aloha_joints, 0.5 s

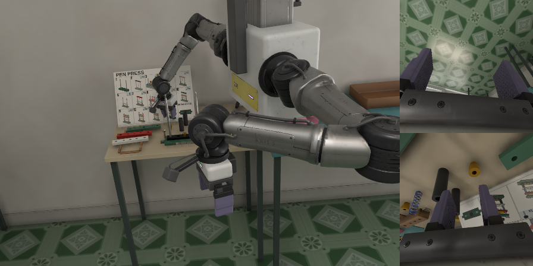R joints 29 95 -80 94 80 -49 -41, 217 -676 855, -17 -16 -97, 74 -67 -2, 38. L joints 65 89 -61 130 93 -93 41, 340 420 1118, 0 0 -100, 0 -100 0, 94. Torso joints 412. Base. Camera 545 1091 1628, -23 -86 -45, -95 30 -8
[1.134, 1.562, -1.060, 2.275, 1.616, -1.630, 0.714, 1.00, 0.506, 1.666, -1.400, 1.642, 1.398, -0.855, -0.711, 0.40, 0.412, 0.000, 0.000, 0.000]

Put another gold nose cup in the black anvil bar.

[1.134, 1.562, -1.060, 2.274, 1.616, -1.629, 0.713, 1.00, 0.509, 1.614, -1.386, 1.561, 1.384, -0.888, -0.667, 0.40, 0.412, 0.000, 0.000, 0.000]
